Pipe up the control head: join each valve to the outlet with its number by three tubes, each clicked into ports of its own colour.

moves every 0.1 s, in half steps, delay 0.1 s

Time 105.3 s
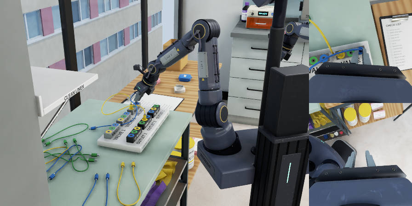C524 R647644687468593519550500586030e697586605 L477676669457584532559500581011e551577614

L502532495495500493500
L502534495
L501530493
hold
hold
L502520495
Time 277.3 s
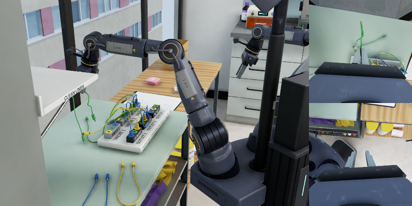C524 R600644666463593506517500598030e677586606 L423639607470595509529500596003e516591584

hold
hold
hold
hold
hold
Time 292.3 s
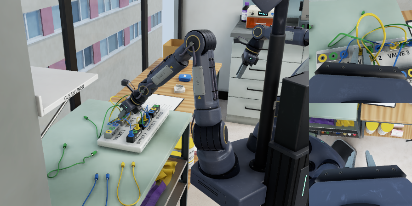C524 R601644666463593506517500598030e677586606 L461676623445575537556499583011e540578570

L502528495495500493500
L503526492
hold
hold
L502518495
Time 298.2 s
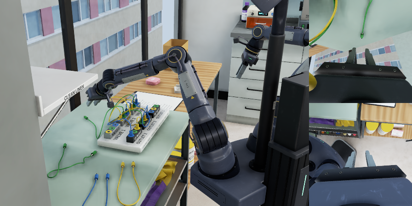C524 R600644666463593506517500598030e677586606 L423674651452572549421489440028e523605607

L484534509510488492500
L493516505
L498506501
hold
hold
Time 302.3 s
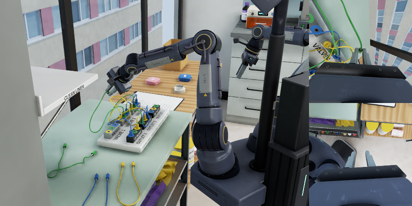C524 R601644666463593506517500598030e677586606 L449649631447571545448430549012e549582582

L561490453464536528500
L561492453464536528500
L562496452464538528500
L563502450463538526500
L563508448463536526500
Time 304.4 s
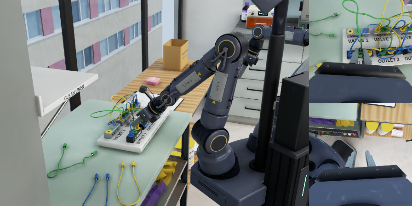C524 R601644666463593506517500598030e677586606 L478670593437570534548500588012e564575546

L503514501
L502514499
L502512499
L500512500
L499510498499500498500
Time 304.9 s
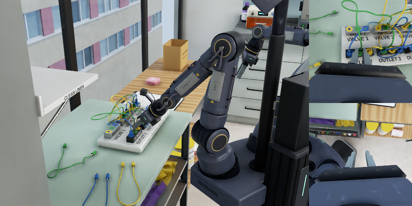C524 R601644666463593506517500598030e677586606 L478674594437570534548500588012e561575547

L501514497
L501518497498500496500
L500522496498500494500
L500524496497500493500
L502528495494500492500
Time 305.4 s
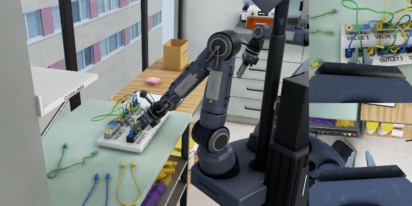C524 R601644666463593506517500598030e677586606 L478676593437570534548500588012e558574549

L502526495494500492500
L502524495
hold
hold
L502516495497500493500
L502508495498500494500
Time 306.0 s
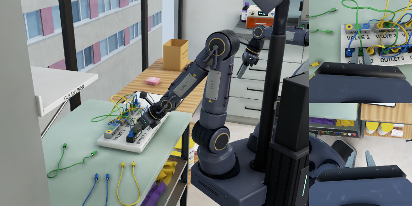C524 R601644666463593506517500598030e677586606 L478677593437570534548500588012e556574550

L503504497498500496500
L501498497499500498500
hold
hold
L501498497500500500510
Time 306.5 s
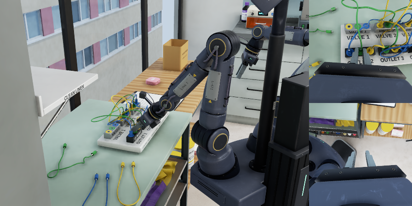C524 R601644666463593506517500598030e677586606 L478677593438571534548500588012e557575549

L501498497500500500509
hold
hold
hold
hold
L502496499
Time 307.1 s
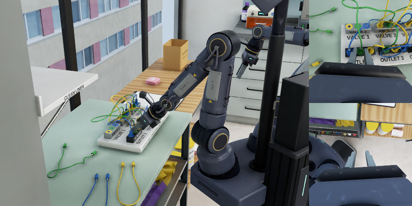C524 R601644666463593506517500598030e677586606 L478676593438571534548500588021e557574549

L508476494
L515452489499500498500
L515434485500496494500
L505430481500492489500
L480432478497484482500
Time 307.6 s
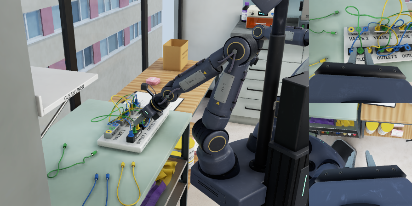C524 R601644666463593506517500598030e677586606 L481665591440573532546499589021e571577544

L455442475495478472500
L429456475492470464500
L414468475490466461507
L415480477490466465500e382486539
L420486479490468470500e373492503
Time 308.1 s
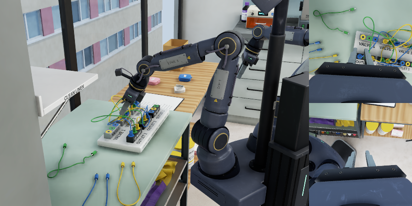C524 R601644666463593506517500598030e677586606 L464652585458590514522495598024e563575554

L427488481490474476500e382500487
L437488483493480483500e407508489
L444490486495484489500e430512508
L451498492504484494500e450510521
L455510501514480498500e462510524
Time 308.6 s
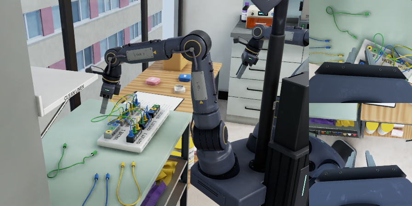C524 R600644666463593506517500598030e677586606 L446649581474597501500499600028e535576554

L457516507525470498500
L453518507532462498500
L450516506535458496500
L455516506538456493500
L457516505538454488500
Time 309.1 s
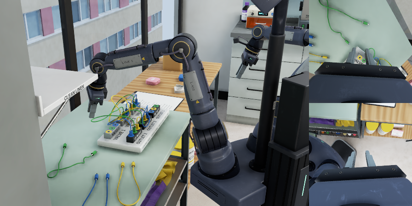C524 R600644666463593506517500598030e677586606 L434654582475595517467475591028e525579560

L461518505538456486500
L464518506538458486500
L466518506537458485500
L467520505537458480500
L467522505538460476500
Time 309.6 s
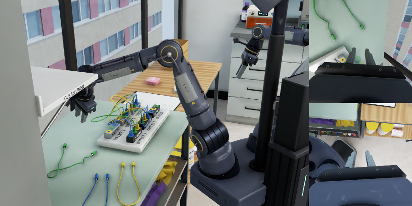C524 R600644666463593506517500598030e677586606 L423659584476588540430456556028e513584562

L467522505536462476500
L468524507535462475500
L471526508536464472500
L471532508536464468500
L473536507534466466500
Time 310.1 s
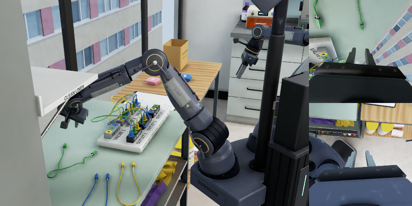C524 R600644666463593506517500598030e677586606 L414667587479577561407466511028e500593563

L473538507534468466500e451548503
L475542508532470467500
L478542509525476472500
L482538508518484480500
L487532505511492489500
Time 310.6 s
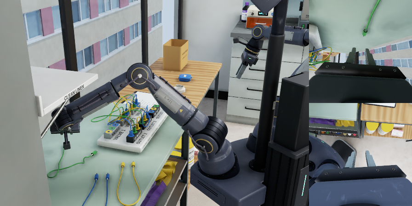C524 R600644666463593506517500598030e677586606 L406678589482564575402497480028e486606563

L493518505
L498506501
hold
L502498499
hold
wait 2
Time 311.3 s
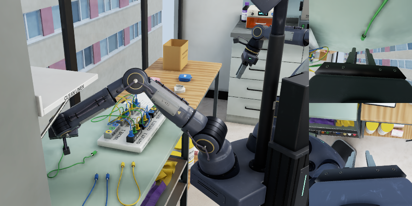C524 R600644666463593506517500598030e677586606 L405682590483562577403500478028e483611562

hold
hold
L504498498
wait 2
L499518492502508499500
L496538484502516499500
L496546486500512500500
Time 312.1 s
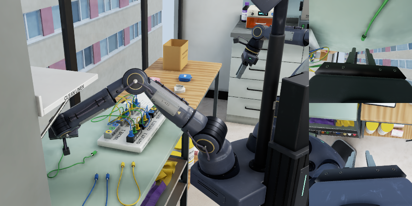C524 R600644666463593506517500598030e677586606 L405684589485562577402500480028e481612562

L501540491501508502500
L503524497
hold
hold
L502500499500498500472
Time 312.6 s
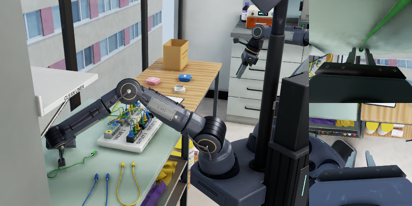C524 R600644666463593506517500598030e677586606 L404692587490561579401500487028e477620560

hold
hold
hold
hold
L501500502
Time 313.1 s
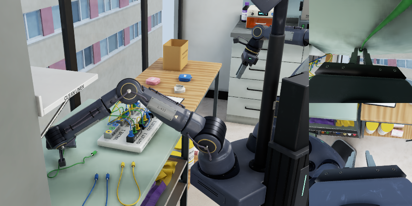C524 R600644666463593506517500598030e677586606 L404692587489561579401500487013e477620560

hold
hold
L503478501498502501500
L503456501496504506500
L503438501492510518500e524462510
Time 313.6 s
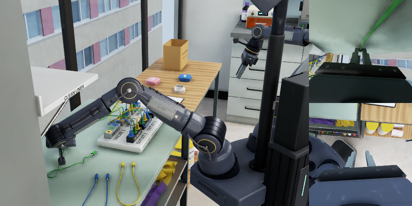C524 R600644666463593506517500598030e677586606 L404689587490561578401499488012e477619560

L504434500489516531500e531454511
L510430502484522544500e541442511
L519434503480526550500
L526440504477530549500
L530446505474532548500
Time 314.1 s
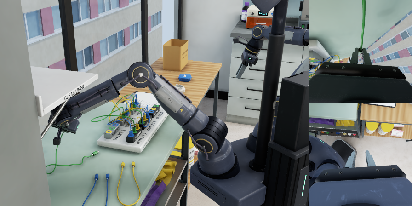C524 R600644666463593506517500598030e677586606 L407672588481567571407463509012e487605562

L535456507474532548500
L541462509473532548500
L545468509470534547500
L548472510469534545500
L547478509468534542500
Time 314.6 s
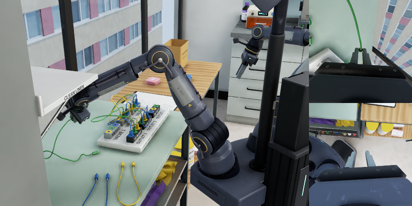C524 R600644666463593506517500598030e677586606 L417662591469573560440436548012e505588560

L550482510467536540500e562466472
L550484511464536539500
L550488511463536537500
L552490511463536537500
L552492511463536535500
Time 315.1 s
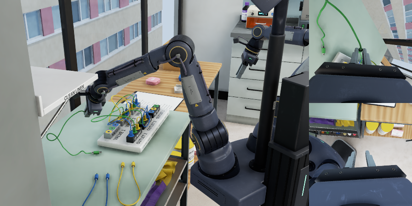C524 R600644666463593506517500598030e677586606 L430658594459578548486443581012e521579550

L547496513467532529500
L540498512472526520500
L537500511473524518500e516498472
L545508514470526521500e526494496
L554518516464532524500e544488532
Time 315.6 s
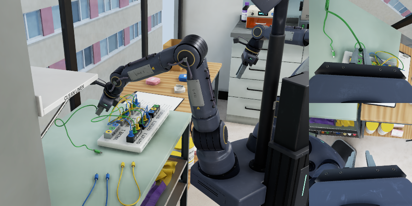C524 R600644666463593506517500598030e677586606 L441658597452579537521470593012e529577538

L553526519462532524500e545488551
L542536517468526518500e532492556
L530544514479518511500e515498552
L522546512
L514532507
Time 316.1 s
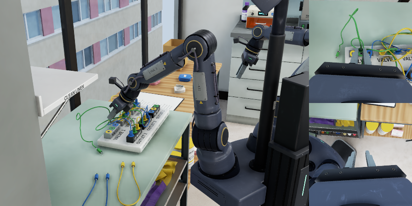C524 R600644666463593506517500598030e677586606 L453667601446580527545501589012e538575551

L506516504
hold
L502500499500500500500
hold
hold
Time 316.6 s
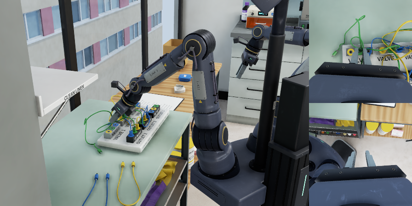C524 R600644666463593506517500598030e677586606 L454671602446580527545500589012e538575554

L499498498
hold
hold
hold
hold
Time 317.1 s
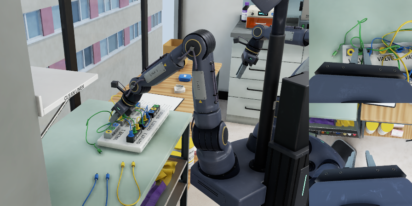C524 R600644666463593506517500598030e677586606 L454671602446580527545500589012e538575554

hold
hold
hold
hold
hold
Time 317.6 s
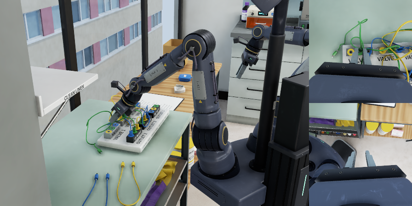C524 R600644666463593506517500598030e677586606 L454671602446580527545500589012e538575554

hold
hold
hold
hold
hold
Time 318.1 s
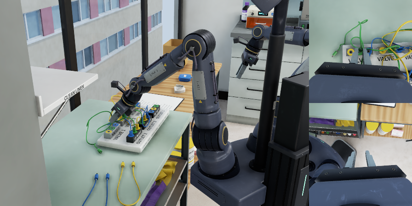C524 R600644666463593506517500598030e677586606 L454671602446580527545500589012e538575554

hold
hold
hold
hold
hold
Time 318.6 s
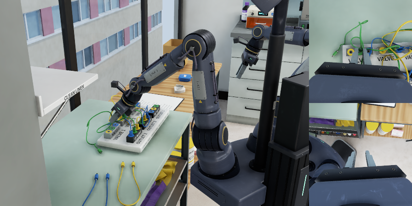C524 R600644666463593506517500598030e677586606 L454671602446580527545500589012e538575554

hold
hold
hold
hold
hold
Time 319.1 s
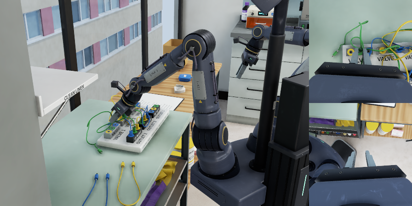C524 R600644666463593506517500598030e677586606 L454671602446580527545500589012e538575554

hold
hold
L501504497
L498508496502498499500
L498510496
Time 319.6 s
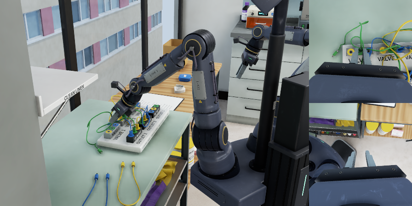C524 R601644666463593506517500598030e677586606 L454671602446580527545500589012e538575554

L501510497
L501510497
L501510497
L501510497
L501508497
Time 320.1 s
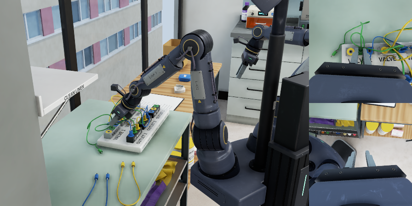C524 R601644666463593506517500598030e677586606 L454674602446579527544499590012e536576556

L501508497497500499500
L501508497
L500508496
L500506496499500498500
hold
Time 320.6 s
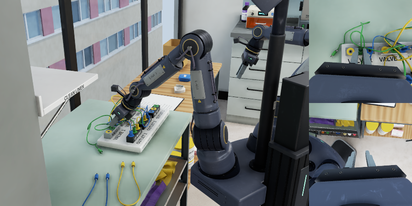C524 R601644666463593506517500598030e677586606 L454675602446579527545500589012e535576557

hold
L500516496497500497500
L502526495496500495500
L501528493497500493500
L501526493
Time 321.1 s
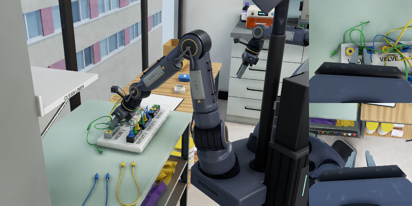C524 R601644666463593506517500598030e677586606 L454677602446580527545500589012e534576557

L501524493
L501524493495498493500
hold
hold
L502516495496500495500
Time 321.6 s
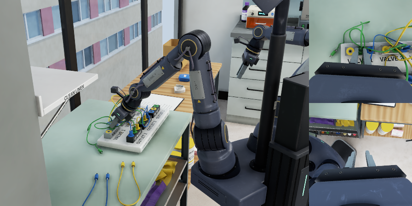C524 R601644666463593506517500598030e677586606 L454677602446580528545499589012e533576557

L502508495497500497500
L502502495
L501496497499498498500
hold
hold
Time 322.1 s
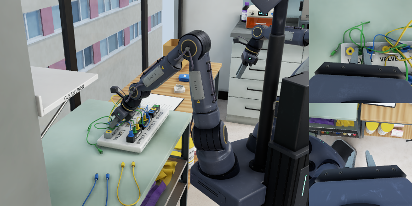C524 R600644666463593506517500598030e677586606 L454677602447580527545499590012e534576557

hold
L501498497
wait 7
L501498497500500500510
L501498497500500500509
hold
hold
hold
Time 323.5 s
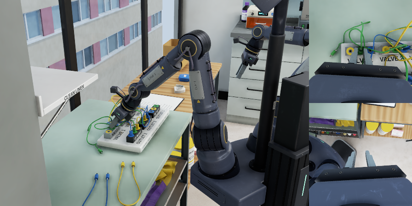C524 R600644666463593506517500598030e677586606 L454676602447580527544499590022e534576557

hold
L504496498
L512476493
L521454487
L525442483e553490461
L526440480e561494470
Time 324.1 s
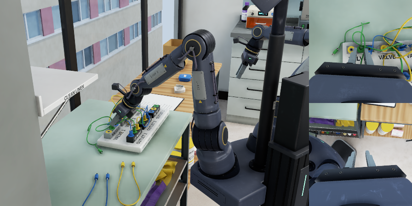C524 R600644666463593506517500598030e677586606 L456671601447580527544499590021e539575552

L524434479498502501500e567496474
L519430473496502500500e561498475
L505436461491506495500e536500472
L486452452482512488507e497500473
L468478444474518480500e450502473
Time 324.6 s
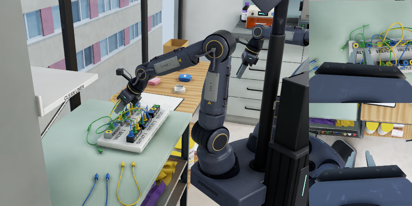C524 R601644666463593506517500598030e677586606 L461654594449582526547502588021e554574544

L456508442468522474500e407506465
L452532442466526471500e369522442
L453544450467528468500e343548414
L459558459468530466500e329578411
L466572471470532465500e337594442
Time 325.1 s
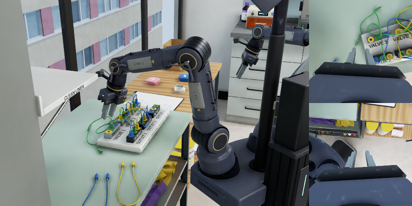C524 R601644666463593506517500598030e677586606 L450657579475596509567511574028e526579530

L475582482473530466500
L484586494478528468500
L491574499486520476500e415576505
L496558500492512486500e441562499
L498538501496504495500e467540494
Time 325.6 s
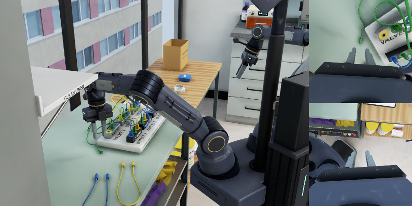C524 R600644666463593506517500598030e677586606 L444678575505599490585501552028e491603523

L502516499
L502502499500500500500
L502498499
hold
hold
